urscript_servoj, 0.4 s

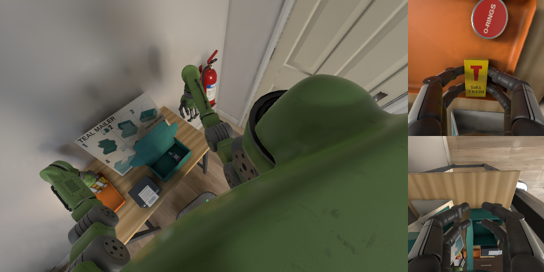R joints 15 2 60 46 74 -151 -141, 528 -270 180, -5 20 -98, -98 -22 0, 22, tips 18 -19 147, 18 18 147, -18 19 147, -18 -19 147. L joints 16 21 16 53 145 109 -35, 558 337 18, 0 0 -100, 96 29 0, 33, tips 18 25 146, 18 -25 146, -18 -25 145, -18 25 146. Torso joints 841. Base. Camera 87 -40 820, 39 -30 -87, -61 -79 0
servoj([0.2636, 0.0381, 1.0549, 0.8011, 1.2919, -2.6298, -2.4603]) # right
rq_move(211) # right
set_thumb([0.018, -0.019, 0.147]) # right
set_index([0.018, 0.018, 0.147]) # right
set_middle([-0.018, 0.019, 0.147]) # right
set_ring([-0.018, -0.019, 0.147]) # right
servoj([0.2866, 0.3656, 0.2824, 0.9203, 2.5301, 1.9057, -0.6028]) # left
rq_move(187) # left
set_thumb([0.018, 0.025, 0.146]) # left
set_index([0.018, -0.025, 0.146]) # left
set_middle([-0.018, -0.025, 0.145]) # left
set_ring([-0.018, 0.025, 0.146]) # left
set_torso([0.841])
set_base([0.000, 0.000, 0.0000])

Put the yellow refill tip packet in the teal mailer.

set_thumb([0.018, -0.020, 0.147]) # right
set_index([0.018, 0.019, 0.147]) # right
servoj([0.2840, 0.3501, 0.3067, 0.9386, 2.5109, 1.9439, -0.6193]) # left
rq_move(217) # left
set_thumb([0.018, 0.010, 0.141]) # left
set_index([0.018, -0.001, 0.138]) # left
set_middle([-0.018, -0.003, 0.138]) # left
set_ring([-0.018, 0.002, 0.138]) # left
set_base([0.000, 0.000, -0.0002])
